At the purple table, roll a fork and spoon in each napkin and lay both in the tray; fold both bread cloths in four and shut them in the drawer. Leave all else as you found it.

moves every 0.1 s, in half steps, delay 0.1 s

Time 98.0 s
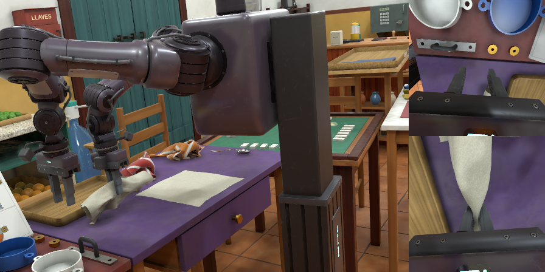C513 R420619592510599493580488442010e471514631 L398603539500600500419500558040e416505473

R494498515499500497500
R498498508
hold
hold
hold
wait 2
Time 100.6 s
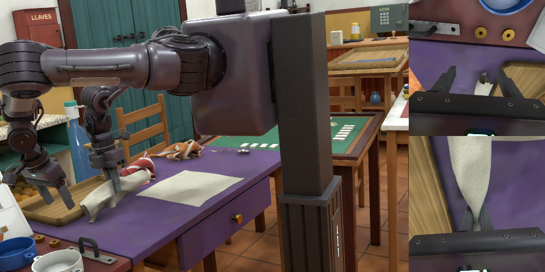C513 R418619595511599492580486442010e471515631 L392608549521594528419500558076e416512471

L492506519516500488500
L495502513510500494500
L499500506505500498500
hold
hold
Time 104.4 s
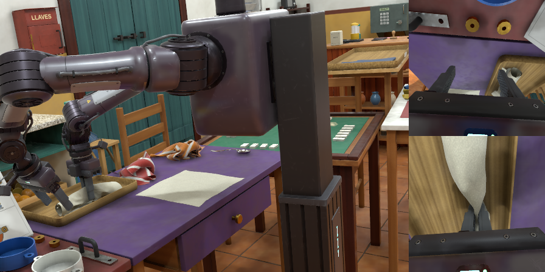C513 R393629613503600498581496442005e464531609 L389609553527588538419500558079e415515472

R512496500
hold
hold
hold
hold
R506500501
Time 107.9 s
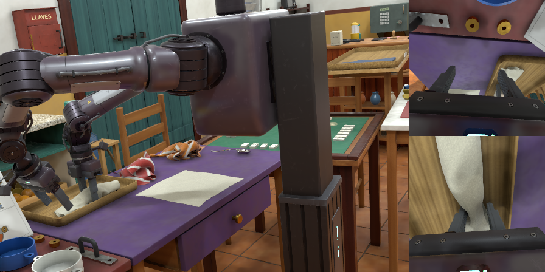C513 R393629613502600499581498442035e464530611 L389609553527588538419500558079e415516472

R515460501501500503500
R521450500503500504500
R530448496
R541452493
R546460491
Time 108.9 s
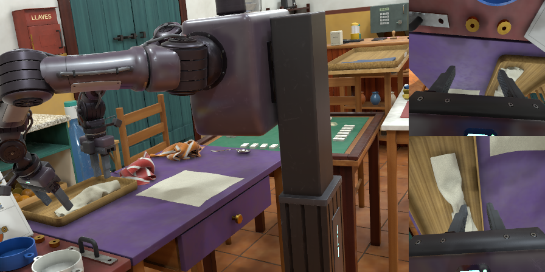C513 R407610610499600500581501441035e472512633 L389609553527588538419500558079e415516472

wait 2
R504498502
hold
R501500503
hold
R502500501
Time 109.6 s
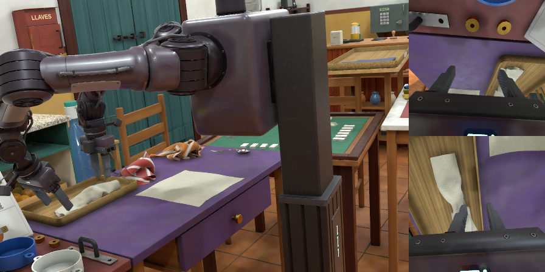C513 R406610610500600500581500441035e472512633 L389609553527588538419500558079e415516472

hold
hold
R515498510500496500500
R527498522500490500500
R542498536500484500500
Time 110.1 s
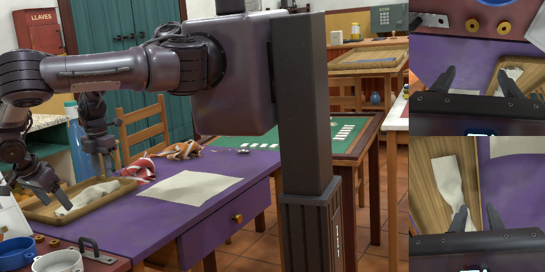C513 R408610612500600500582500443035e473512634 L389609552527588538419500558079e415516472

R554500548500480500500e534482546
R562498554500476500500
R563498555500474500500
R563500555500476500500
R563498555500476500500
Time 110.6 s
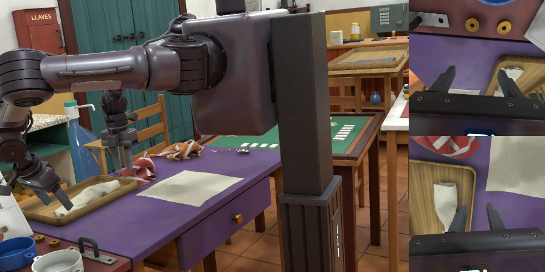C513 R423610625500600500593500462035e484507648 L389609553527588538419500558079e415515472

R562498557500474500500
R562500557500474500500e557502542
R563498555500474500500e557502538
R563498555500476500500e559500534
R563498555500476500500e563512535
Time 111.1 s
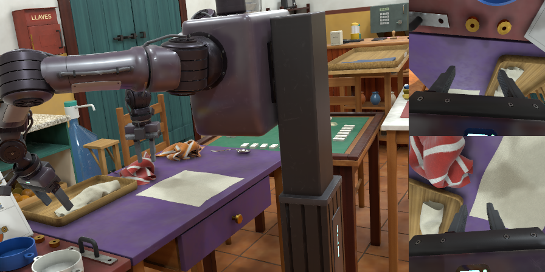C513 R442610642499600500599501488035e505505663 L389609553527588538419500558079e415516472

R563500555500474500500e565516531
R563500555500474500500e565520527
R562500557501476498500e563522523
R560500558501476498500e559512517
R557502558500474500500
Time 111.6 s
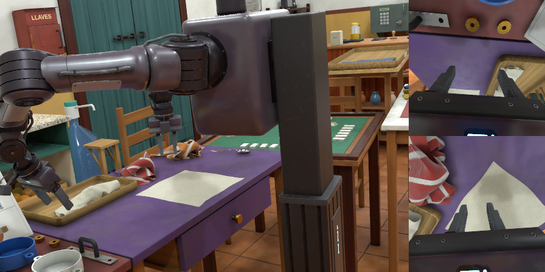C513 R457610656500600500599500510035e521509669 L390609553527588538419500558079e415516472

R554502559500474500500e560516510
R552504563500474500500e555522507
R553504566500474500500e546510503
R554504564500474500500e541506500
R551504562502474501500e546518500
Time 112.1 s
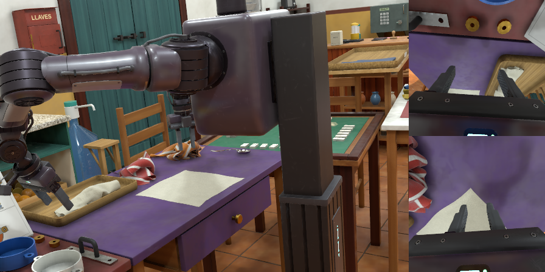C513 R472612674500600499594501535035e539512671 L390609553527588538419500558079e415516472

R553504561503474499500e539522499
R555504562501474498500
R552504563500474500500
R552504563500474500500
R551504562500474500500
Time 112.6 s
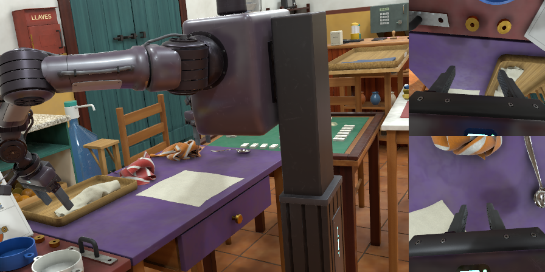C513 R487613692500600499582501557035e552517670 L390609553527588538419500558079e415516472

R551504562502474501500
R553504561502474501500
R553504561500474500500
R550508559501474498497
R544518556503478499500
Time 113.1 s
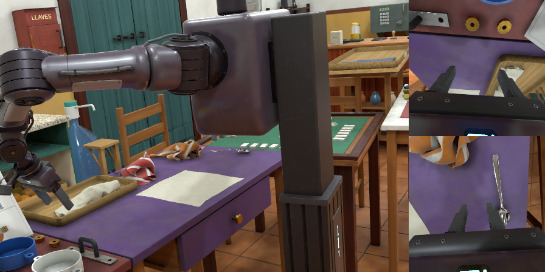C513 R503616711500600499564501577035e557519669 L390609553527588538419500558079e415516472

R538526548502482501500
R528524536500488500494
R518518521500492500500
R509508509
hold
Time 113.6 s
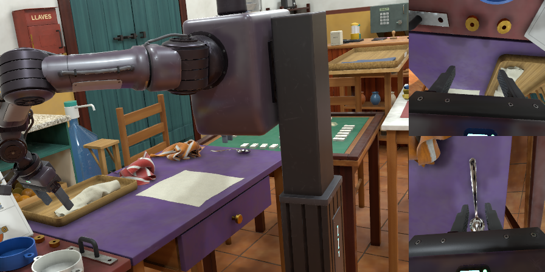C513 R510622720500600499555501584029e554520670 L390609553527588538419500558079e415516472

hold
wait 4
R499496493
hold
hold
R500498496
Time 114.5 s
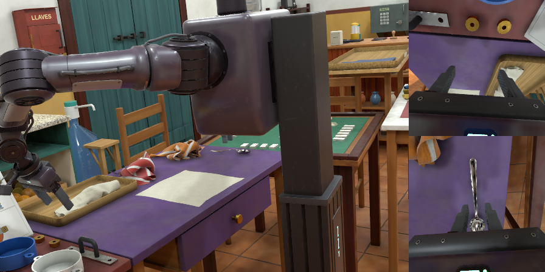C513 R509621720500600499555501583029e554520670 L390609553527588538419500558079e415516472

hold
hold
R502508496e492510502
R503520495
R505532491503502499500
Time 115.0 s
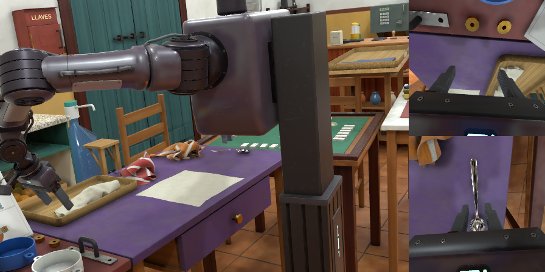C513 R509622719500600499555501583029e554521670 L390609553527588538419500558079e415516472

R501538489
R503534490502502501500
R503522495
R502510496
hold
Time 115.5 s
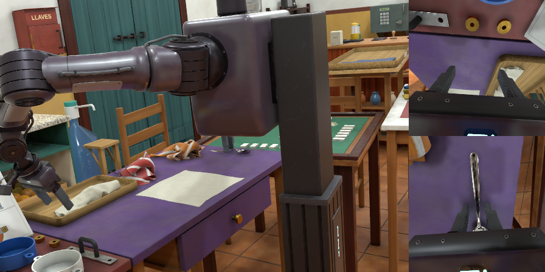C513 R510632718500600500556500583029e553523670 L390609553527588538419500558079e415516472

hold
hold
R502498496500500500470
hold
hold
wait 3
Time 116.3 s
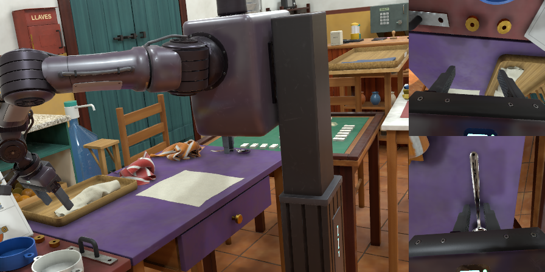C513 R510632718500600500556500583017e553523670 L390609553527588538419500558079e415516472

hold
hold
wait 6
R498482495500504500500
R498464492500510500500
R496448486500514500500
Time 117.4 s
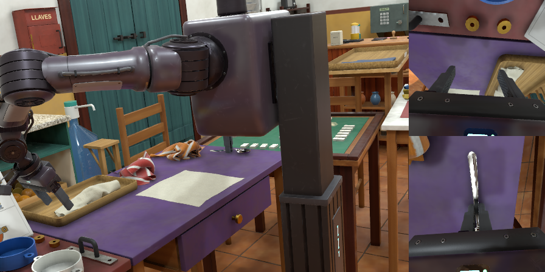C513 R509631718500600500557500582006e554523670 L390609553527588538419500558079e415516472

R489440478500518500500
R483452468500524500500
R477472455500528500500
R470486447498530499500
R469494444498530499500
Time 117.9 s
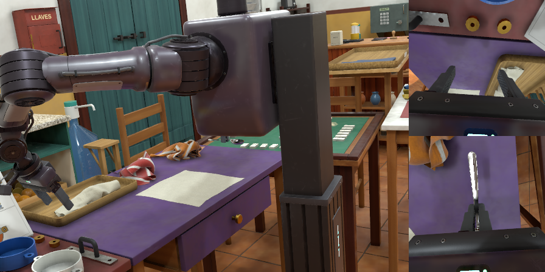C513 R505619711500600501573500569006e560521668 L390609553527588538419500558079e415516472

R468498442500530500500
R470498443500532500500
R470496443500532500500
R470496443500530500500
R468496442500530500500
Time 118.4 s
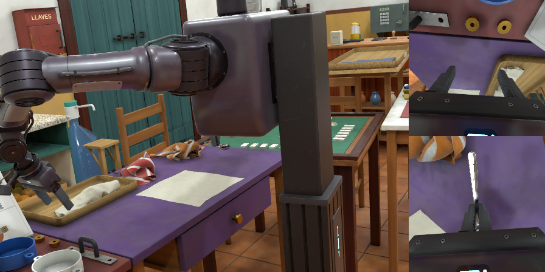C513 R496618696500600500590500544006e559521669 L390609553527588538419500558079e415516472

R468498442500530500500
R470498443500530500500
R470496443499532502500e471494507
R467496443499532502500e468492508
R468498442498530499500e464496508
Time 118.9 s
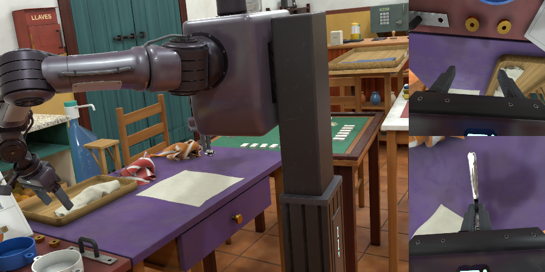C513 R486618679500600500599500513006e553520670 L390609553527588538419500558079e415515472

R470498443498530499500e461500508
R469496444500532500500e462500507
R470496443500532500500e458498506
R470496443500530500500e454500505
R470498443500530500500e452500504
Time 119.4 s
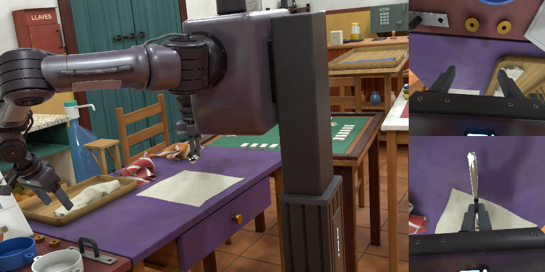C513 R478618665500600500599500486006e545520671 L390609553527588538419500558079e415515472

R470498443500532500500e451502503
R467498443500532500500e450500500
R469500444500530500500e445502497
R472508443500530500500e446508495
R473522444499528502500e445514493
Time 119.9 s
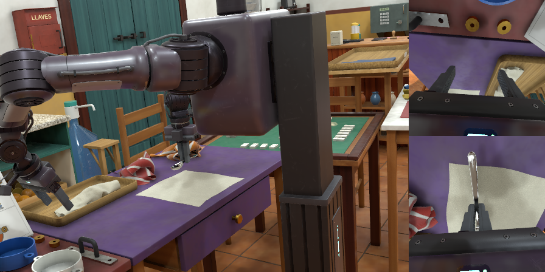C513 R468618649501600500590499457006e532521672 L390609553527588538419500558079e415516472

R478540454499522502500e444518490
R482552465500516500500e451526489
R493546480e468524492
R498534492499502502500
R501518498
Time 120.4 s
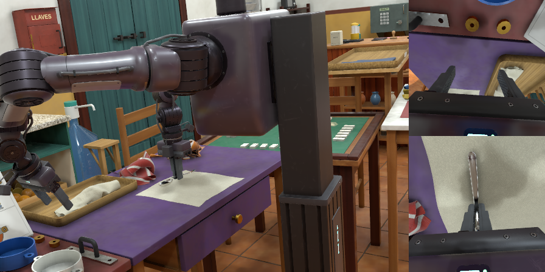C513 R462629638501600500581499442006e520526670 L389609553527588538419500558079e415515472

hold
R503498499
hold
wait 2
R502498501
R504498502
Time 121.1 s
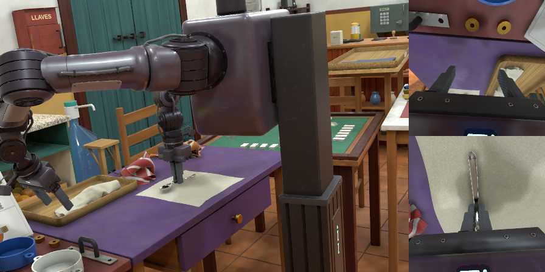C513 R462631638500600500581500442006e520527670 L389609553527588538419500558079e415516472

hold
hold
hold
R500500500500500500522
hold
hold
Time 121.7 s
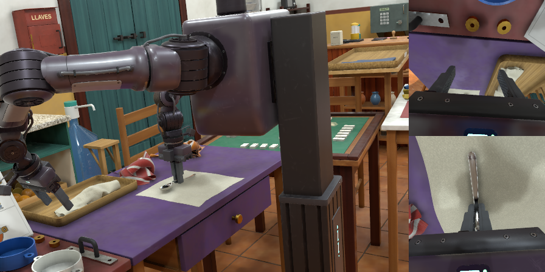C513 R462631638500600500581500442006e520527670 L390609553527588538419500558079e415516472

R503498499
hold
hold
hold
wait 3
R503484499
